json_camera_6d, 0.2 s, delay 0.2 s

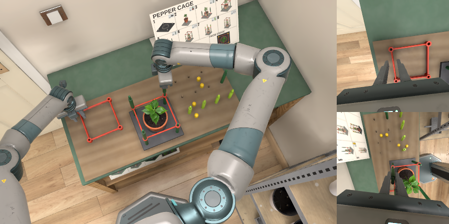R -16 -115 1263, 0 31 95, 13 94 -30, 14. L -401 23 1417, 0 30 95, 92 -38 12, 30. Base. Camera 1428, 0 -30 -95
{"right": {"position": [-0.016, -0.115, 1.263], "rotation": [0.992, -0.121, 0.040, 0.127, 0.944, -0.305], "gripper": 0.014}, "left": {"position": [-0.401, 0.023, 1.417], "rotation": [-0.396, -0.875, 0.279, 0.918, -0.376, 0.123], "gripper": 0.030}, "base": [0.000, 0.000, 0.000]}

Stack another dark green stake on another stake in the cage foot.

{"right": {"position": [-0.017, -0.106, 1.288], "rotation": [0.992, -0.121, 0.040, 0.128, 0.944, -0.304], "gripper": 0.000}, "left": {"position": [-0.401, 0.023, 1.417], "rotation": [-0.396, -0.875, 0.279, 0.918, -0.376, 0.122], "gripper": 0.030}, "base": [0.000, 0.000, 0.000]}
